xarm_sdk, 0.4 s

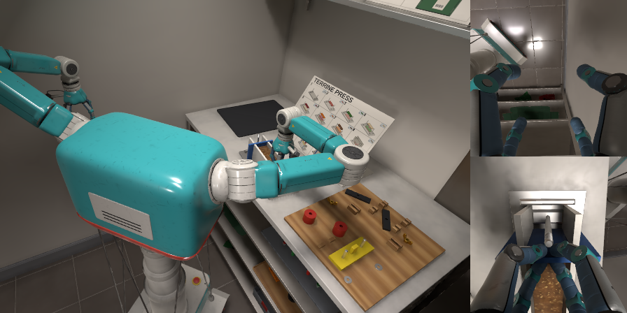R 407 -321 113, -4 -1 -100, 4 100 -2, 10, tips 0 -12 123, 12 0 123, 0 11 123, -12 0 123. L 250 505 189, 0 0 -100, -7 100 0, 89, tips 0 51 123, 51 0 123, 0 -51 123, -51 0 123. Base. Camera -486 -428 831, 74 25 -62, 36 -93 6
right.set_servo_cartesian([406.6, -321.4, 112.7, -179.1, -2.3, 177.6])
right.set_gripper_position(65)
right.move_thumb(0.0, -11.6, 122.7)
right.move_index(11.6, 0.0, 123.4)
right.move_middle(0.0, 11.3, 123.4)
right.move_ring(-11.9, 0.0, 122.7)
left.set_servo_cartesian([250.2, 504.7, 189.1, 179.8, -0.1, -176.0])
left.set_gripper_position(602)
left.move_thumb(0.0, 51.4, 123.0)
left.move_index(50.7, 0.0, 123.3)
left.move_middle(0.0, -51.3, 123.2)
left.move_ring(-51.2, 0.0, 123.2)
base.move(0.0, 0.0, 0.0)

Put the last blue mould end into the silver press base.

right.set_servo_cartesian([405.7, -321.9, 102.1, -179.8, -1.6, 177.7])
right.set_gripper_position(0)
right.move_thumb(1.0, -3.6, 117.7)
right.move_index(-3.4, -1.0, 114.4)
right.move_middle(3.0, -2.6, 116.4)
right.move_ring(-0.1, 0.0, 116.3)
left.set_servo_cartesian([250.1, 504.8, 189.1, 179.8, -0.1, -176.0])
left.set_gripper_position(605)
left.move_thumb(0.0, 51.8, 122.9)
left.move_index(51.8, 0.0, 123.2)
left.move_middle(0.0, -51.7, 123.1)
left.move_ring(-51.7, 0.0, 123.1)
base.move(-0.1, 0.0, 0.0)
